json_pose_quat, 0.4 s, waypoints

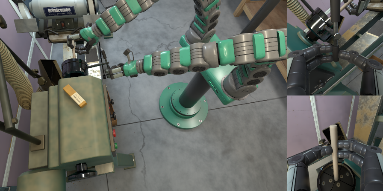R 874 -242 184, 81 -13 -57, -56 14 -82, 6, tips 0 -13 129, 12 11 131, -12 10 130. L 771 -59 193, 77 -48 -43, -64 -56 -52, 7, tips 0 14 129, 12 -11 131, -12 -10 130. Camera 897 376 897, -28 -33 -90, -88 46 10
{"right": {"position": [0.874, -0.242, 0.184], "rotation": [0.309, -0.558, 0.689, -0.345], "gripper": 0.006, "thumb": [0.000, -0.013, 0.129], "index": [0.012, 0.011, 0.131], "middle": [-0.012, 0.010, 0.130]}, "left": {"position": [0.771, -0.059, 0.193], "rotation": [0.016, -0.703, 0.470, -0.533], "gripper": 0.007, "thumb": [0.000, 0.014, 0.129], "index": [0.012, -0.011, 0.131], "middle": [-0.012, -0.010, 0.130]}}

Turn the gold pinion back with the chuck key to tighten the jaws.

{"right": {"position": [0.875, -0.241, 0.184], "rotation": [0.310, -0.561, 0.686, -0.344], "gripper": 0.000, "thumb": [0.000, 0.000, 0.120], "index": [0.012, 0.000, 0.124], "middle": [-0.012, -0.002, 0.123]}, "left": {"position": [0.776, -0.051, 0.201], "rotation": [0.113, -0.653, 0.569, -0.487], "gripper": 0.000, "thumb": [0.000, 0.002, 0.122], "index": [0.012, 0.000, 0.124], "middle": [-0.012, -0.001, 0.125]}}
